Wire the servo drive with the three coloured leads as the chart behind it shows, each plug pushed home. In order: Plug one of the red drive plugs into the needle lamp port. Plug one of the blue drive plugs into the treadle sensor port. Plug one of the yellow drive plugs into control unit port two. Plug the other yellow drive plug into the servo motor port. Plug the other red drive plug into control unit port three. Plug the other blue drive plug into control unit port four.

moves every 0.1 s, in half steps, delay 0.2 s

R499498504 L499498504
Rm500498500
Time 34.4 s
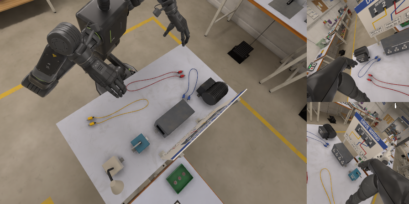C568 R464628318500600500588500452096t515488623i521606624m504606625r487607622l472604602e389636321 L538640395500600500412500547096t515512623i521394624m504394625r487393622l472396602e535614482

Ri498500500m500481499r500489501l500498501
R499496502i496500500m500456485r500458494l502476507 L499498502
Ri495500500m502445462r502437467l506446496
Rm502459456r503449447l507439468
Ri498500500m502482469r502477457l505461455
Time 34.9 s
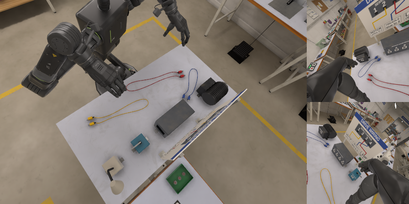C568 R464628318500600500588500452086t515488623i518605624m504572617r487577620l473589608e389636321 L538640395500600500412500547096t515512623i521394624m504394625r487393622l472396602e535614482

R499498504l501489465
Rm500499494r500500496l500500486
Ri500499500m500500495r500501495l500501493
R508504509501502498500t500506501i500494501
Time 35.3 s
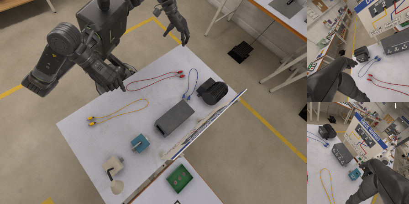C568 R464628318500600500588500452071t515488623i516605624m506543579r490540571l479538566e389636321 L538640395500600500412500547096t515512623i521394624m504394625r487393622l472396602e535614482

R523516520502504497500t500511501i500489501
R540532533505508494500t500512501i500485501e513512492
R559546544507512490500t500513500i500486500e515508494
R572556554510516490500t500513500i500487500e518504493
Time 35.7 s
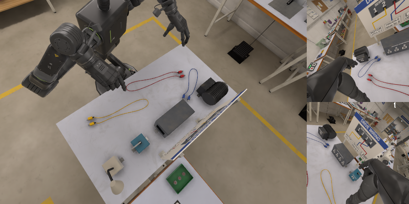C568 R466630319501600501587500451062t515494624i516599625m506543574r490540566l478539559e390636320 L538640395500600500412500547096t515512623i521394624m504394625r487393622l472396602e535614482

R582562561511518488500t500513500i500487500
R586566565511518486500t500513500i500488500
R585568564511518486500t500511500i500488500
R584568565512518487500t500510500i500489500
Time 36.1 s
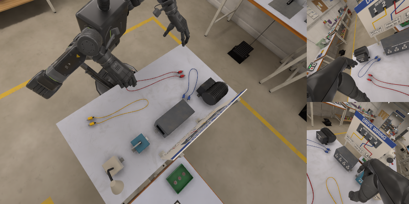C568 R480641329508599507582498442037t515510624i516581625m506543574r490540566l478539559e394636319 L538640395500600500412500547096t515512623i521394624m504394625r487393622l472396602e535613482

R585568564512518487500t500509500i500496500e560480497
R586568565511518486500t500508500i499496500
R586568565511518486500t501508498i501490497m500500499r500500499
R588568566511518486500t500501500i500498500m500500501r500499500
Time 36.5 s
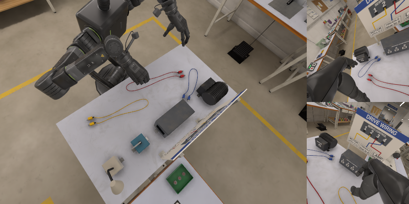C568 R498655342518597513573496432018t515523624i516568625m506543574r490540566l478539559e405634318 L538640395500600500412500547096t515512623i521394624m504394625r487393622l472396602e535613482

R586568565512520487500t500504499i500496499m500500501r500500499e603492510
R585568564512520487500t501515496i502488496m500500498r500500498l501501498e608492519
R586568565511518486500t500502500i500498500m500501500r500501500l501500500
R586566565511518486500t501508498i501493498m500500498r500500499l501500499
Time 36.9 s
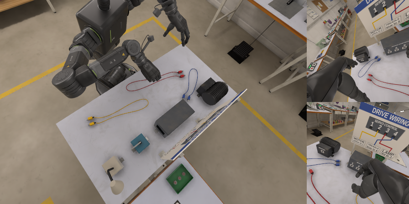C568 R519671357530594519562496422008t515529624i516563624m506543574r490540566l478539559e429631320 L538640395500600500412500547096t515512623i521394624m504394625r487393622l472396602e535613481

R586570565511520486500t499491503i498510503m500500502r500500501l500500502
R586568565511520486500m500500501l500500501e616534545
R585568564511518486500t499492502r500500501e607536550
R583570562511518486500e602546557
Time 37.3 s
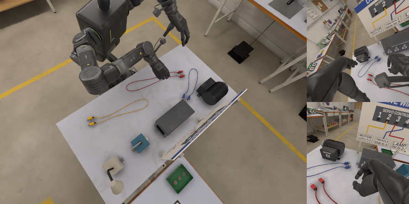C568 R535684368539589521552497415000t516536622i517557623m506543573r490540565l479539558e447634325 L538640395500600500412500547096t515512623i521394624m504394625r487393622l472396602e535613481

R583574560511520486500e594558558 L498496503
R573576552511518486500e581564558
R560578543511516488500e565564554
R543566530507512490500
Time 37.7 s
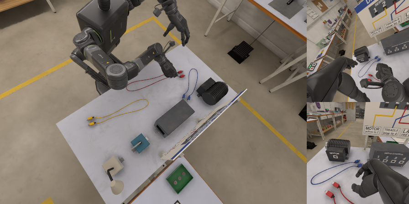C568 R553699381550584522541500409011t515528624i515565625m506544574r490540566l479539559e468643336 L538640395500600500412500547096t515512623i521394624m504394625r487393622l472396602e535613481

R526552515504508495500
R514532505
R506514502e506524505
R503504502e502522501
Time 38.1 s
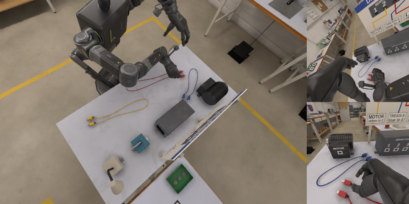C568 R563713388557579522533503406011t515528624i515565625m506544574r490540566l479539559e478654345 L538640396500600500412500547096t515512623i521394624m504394625r487393622l472396602e535613482

Re498522499
R501498498
hold
hold
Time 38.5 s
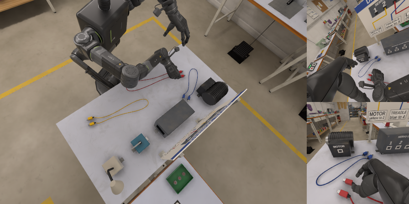C568 R564715389557579522533503406011t515528624i515565625m506544574r490540566l479539559e478658345 L538640396500600500412500547096t515512623i521394624m504394625r487393622l472396602e535613482

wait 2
R497496500
R497494500
hold
R497496500
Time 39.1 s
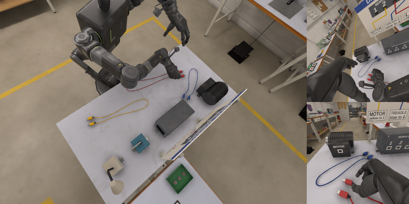C568 R564715388557579522533503406011t515528624i515565625m506544574r490540566l479539559e478659345 L538640396500600500412500547096t515512623i521394624m504394625r487393622l472396602e535613482

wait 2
R500500500
R508510503
R515520506e509532512
R520530510e511550516
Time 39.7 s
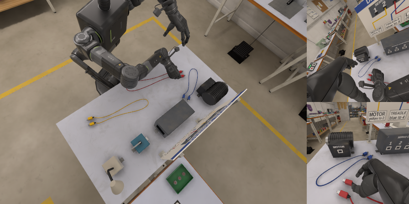C568 R564715388557579522533503406011t515528624i515565625m506544574r490540566l479539559e478659345 L538640396500600500412500547096t515512623i521394624m504394625r487393622l472396602e535613482

R523534510e508558519
R521528508500502497500e507548518
R515520506e504536515
R506512505
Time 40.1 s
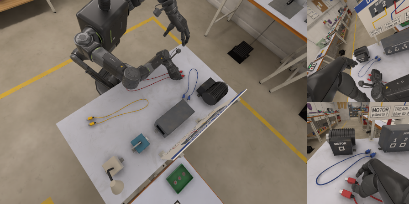C568 R568721390557579522533503406011t515528624i515565625m506544574r490540566l479539559e480667348 L538640396500600500412500547096t515512623i521394624m504394625r487393622l472396602e535613482

R502500501500500500500
hold
hold
hold
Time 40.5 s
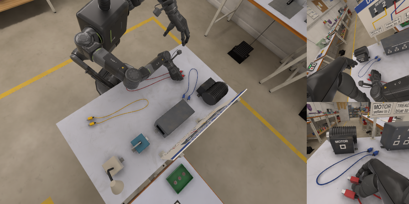C568 R571724391557579522532503405011t515528624i515565625m506544574r490540566l479539559e481671350 L538640396500600500412500547096t515512623i521394624m504394625r487393622l472396602e535613482

Rt500506500i500496500
hold
Rt500506500i500495500
Rt500505500i500495500
Rt500501500i500499500
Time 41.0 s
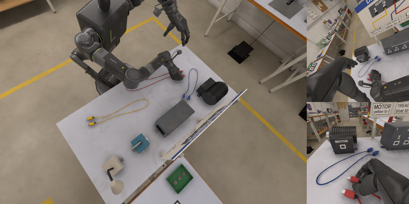C568 R571724391557579522532503405004t515533625i515562625m506544574r490540566l479539559e481671350 L538640396500600500412500547096t515512623i521394624m504394625r487393622l472396602e535613482

Rt500506498i501494498m500500499r500500499l500500499
Rt501511496i502489496m500500497r500500497l500500497
Rt501514495i502487495l501500497
Rm500500497r500500497
Rt501514495i502487495m500500497r500500497l501501498
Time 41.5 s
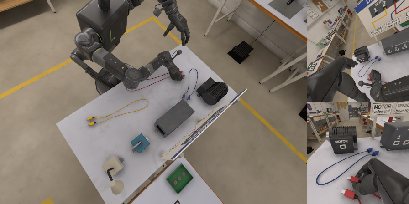C568 R571724391557579522532503405002t515535624i516560625m506544572r490540564l478539558e481671350 L538640396500600500412500547096t515512623i521394624m504394625r487393622l472396602e535613482

Rm500500497l501501498
Rm500500497r500500497l500500498
Rm500500497r500500497l500500498
R497494500
R497478498501500498500m500500497r500501497l500501498
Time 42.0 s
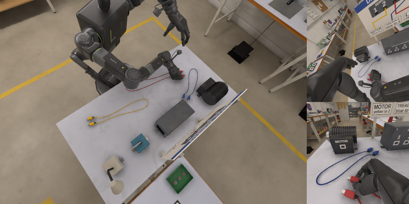C568 R571724391557579522532503405002t515535624i516560625m506544568r490540560l479540554e481671350 L538640396500600500412500547096t515512623i521394624m504394625r487393622l472396602e535613482

R496456495506502499500
R491444488524510498500t502514496m500500497l500501498
R488442483542518497500
R482442474555526496500m500501498r500501499l500501499e464498455
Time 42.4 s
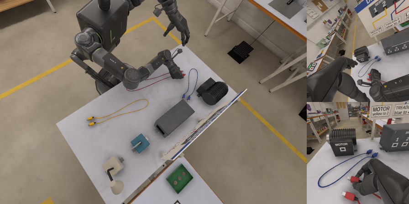C568 R570719390558578523531505405002t515535624i516560625m506544565r490541557l478541552e480670349 L538640396500600500412500547096t515512623i521394624m504394625r487393622l472396602e535613482

R477442470561528496500e458500453
R472446464564528495500e448508449
R465454456564528495500r499502499e438518446
R460466450564526495500e431526446
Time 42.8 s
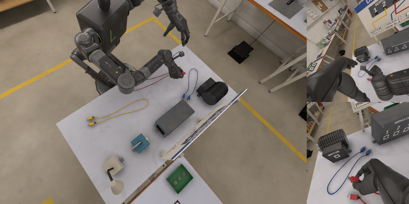C568 R566705384567561542513547413002t515535624i516560625m506545563r490542556l478542551e470670337 L538640396500600500412500547096t515512623i521394624m504394625r487393622l472396602e535613482

R458476446562526494500e426530449
R458484443561528496500e421532456
R456490445561528496500e419532462
R455492446564528495500e414538468
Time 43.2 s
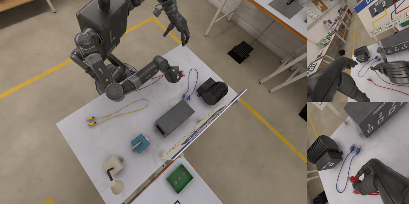C568 R560700375577540550501577436002t515535624i516560625m506545563r490543555l478542551e459674329 L538640395500600500412500547096t515512623i521394624m504394625r487393622l472396602e535614482

R457496448564526495500e418568486
R460494450558524496500e430596510
R462498457551522496500e447608528
R472496467538516496500e465590534
